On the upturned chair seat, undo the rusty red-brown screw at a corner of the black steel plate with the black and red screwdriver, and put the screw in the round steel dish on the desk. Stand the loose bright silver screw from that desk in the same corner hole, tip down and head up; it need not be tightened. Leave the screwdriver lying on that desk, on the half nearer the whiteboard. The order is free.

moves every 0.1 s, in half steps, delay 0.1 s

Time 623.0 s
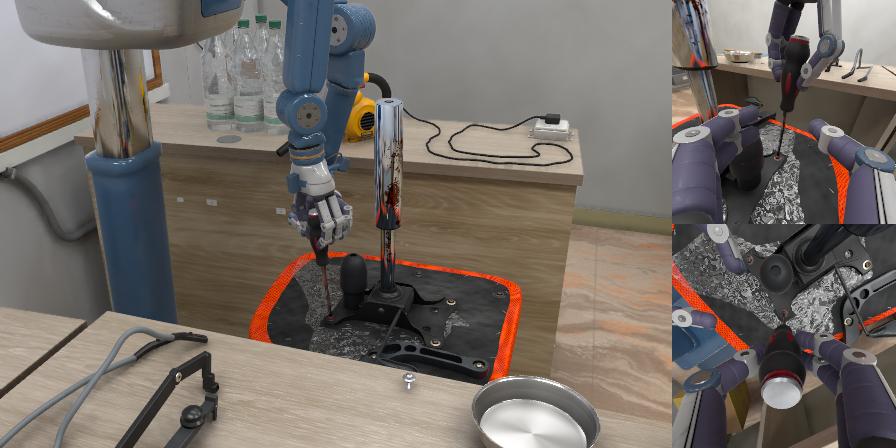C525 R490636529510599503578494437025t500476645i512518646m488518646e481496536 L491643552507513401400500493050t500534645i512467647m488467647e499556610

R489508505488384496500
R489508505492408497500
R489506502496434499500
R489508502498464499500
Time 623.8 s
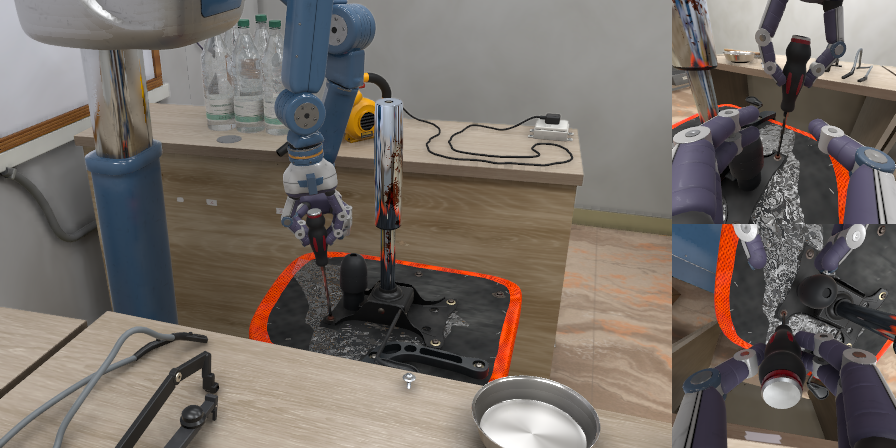C525 R490636529511599503599489513025t500476645i512518646m488518646e481496536 L491643552507513401400500493050t500534645i512467647m488467647e499556610

R489496502502512501500
R489496502503522502500t500521492i500482493m500483493
R488496504504538501500t500516494i500486495m500487495
R489498502507570500500
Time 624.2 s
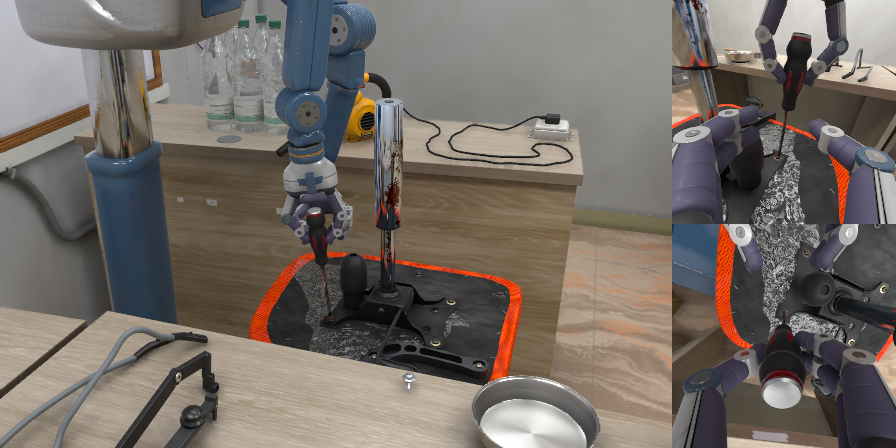C525 R490635529510600503599490505025t500476645i512518646m488518646e481495536 L491644552507513401400500493050t500534645i512467647m488467647e499556610

R489502502510598502500
R489504502512610504500t500520493i500484494m500485494
R489502502513616502500t500522491i500482493m500483493
R489502502513614502500t500525490i500481492m500481492
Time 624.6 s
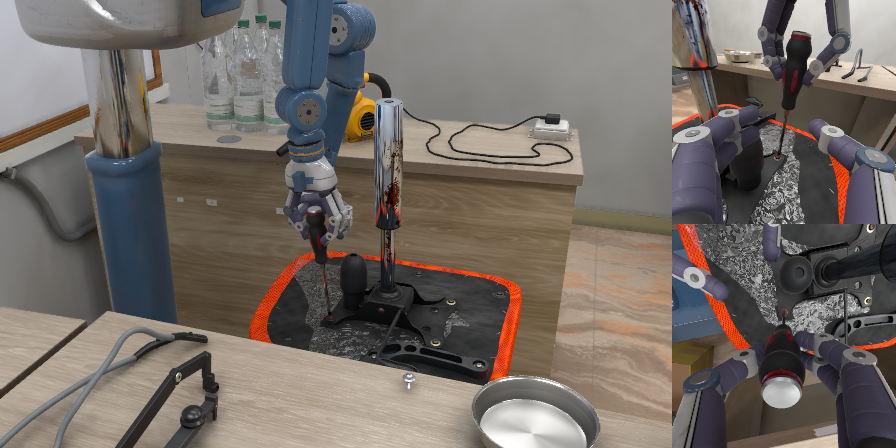C525 R490635529510600502578494438025t500475645i512518646m488518646e481495537 L491644552507513401400500493050t500534645i512467647m488467647e499556610

R489502502513616502500
R489502502512614504500
R488502504512612504500
R491502503512614504500
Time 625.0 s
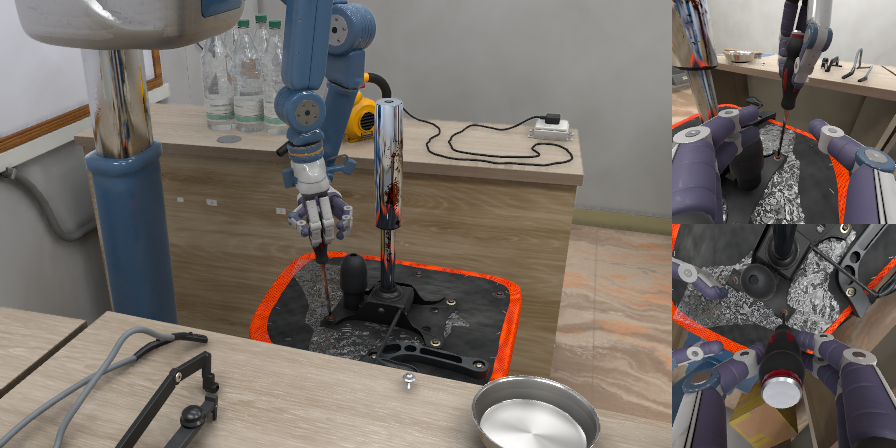C525 R490634529510599503507502400025t500476645i512518646m488518646e481495536 L491644552507513401400500493050t500534645i512467647m488467647e499556610

R489502502512614504500
R489502502512616504500
R489502502513614502500
R489502502513616502500
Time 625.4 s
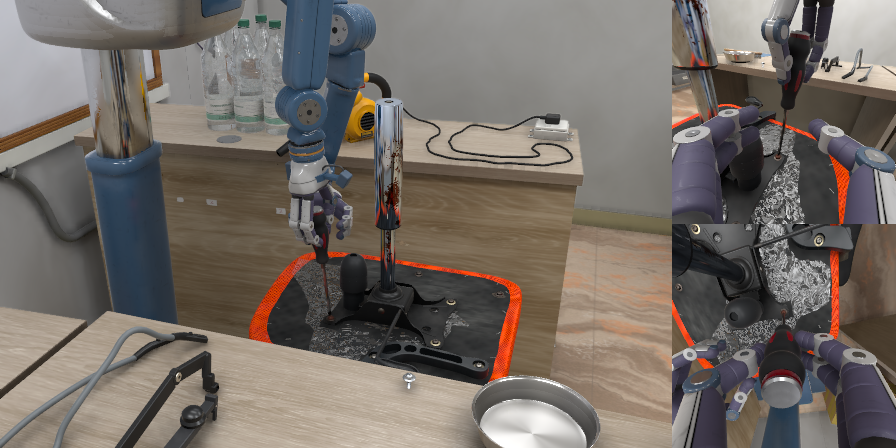C525 R490634529509600503432508427025t500476645i512518646m488518646e481495536 L491644552507513401400500493050t500534645i512467647m488467647e499556610

R488502504512616504500
R488502504512614504500
R489502502512614504500
R489504502512616504500
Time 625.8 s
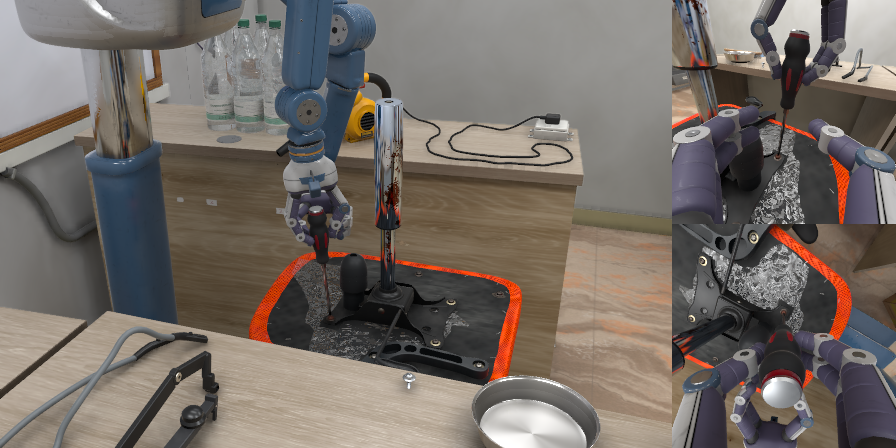C525 R490634529510599503401510500025t500476645i512518646m488518646e481495536 L491644552507513401400500493050t500534645i512467647m488467647e499556610

R489504502512616504500
R488502504512614504500
R486502503512614504500
R489502502512614504500
